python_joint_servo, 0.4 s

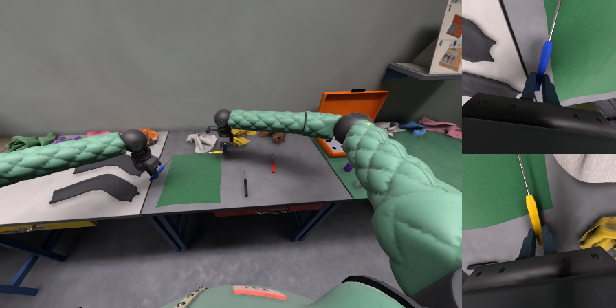R joints 78 30 -91 98 78 -84 -18, 768 -28 850, 0 0 -100, 100 -5 0, 15. L joints 76 65 -92 122 77 -80 31, 624 316 862, 0 -1 -100, -46 -89 0, 15. Torso joints 679. Base. Head -5 44. Camera 146 -4 1441, 71 -6 -70, -9 -100 0
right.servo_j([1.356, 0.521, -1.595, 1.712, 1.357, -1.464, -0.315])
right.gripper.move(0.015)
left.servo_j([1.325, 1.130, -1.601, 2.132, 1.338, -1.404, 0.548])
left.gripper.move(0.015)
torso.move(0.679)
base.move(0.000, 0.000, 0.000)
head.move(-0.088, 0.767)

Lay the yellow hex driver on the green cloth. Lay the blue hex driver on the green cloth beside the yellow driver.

right.servo_j([1.357, 0.380, -1.600, 1.645, 1.360, -1.472, -0.274])
right.gripper.move(0.000)
left.servo_j([1.347, 1.115, -1.609, 2.097, 1.358, -1.411, 0.231])
left.gripper.move(0.000)
torso.move(0.680)
